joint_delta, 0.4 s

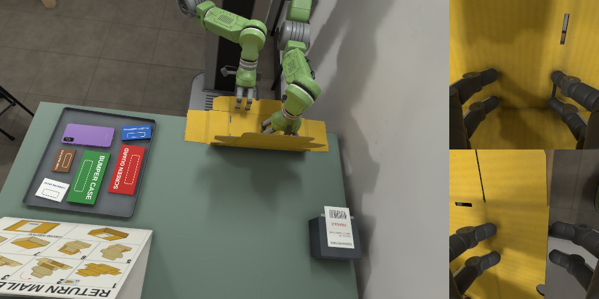R joints -46 -30 60 79 20 -111 -102, 407 44 -2, 39 1 -92, -92 -2 -39, 57, tips 19 -36 137, 18 37 137, -18 37 137, -18 -36 136. L joints -3 4 44 64 126 141 40, 548 172 18, 5 -1 -100, -3 100 -1, 59, tips 18 38 146, 18 -37 146, -18 -38 146, -18 38 146. Torso joints 674. Base. Camera 976 -60 808, -41 6 -91, -7 99 10

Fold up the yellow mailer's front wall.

R528540524468529459486500i500500500m500500500r500500500 L498499482510515475517502t499498500i500496503m500500500r500500500 B500500500
